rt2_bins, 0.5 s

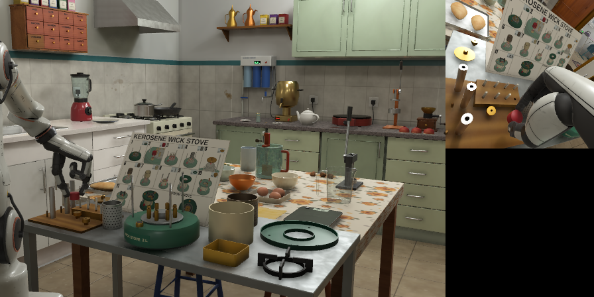R 576 21 114, 2 1 -100, 56 -83 0, 12, tips 21 43 176, 22 90 178, 9 63 89, -14 60 80, -31 59 73. Base. Camera -844 -562 483, 99 8 -15, 8 -100 1

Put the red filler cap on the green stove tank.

0 100 87 162 128 128 65 255 128 128 128 128 128 128 128 128 128 128 128 128 128 128 128 128 128 128
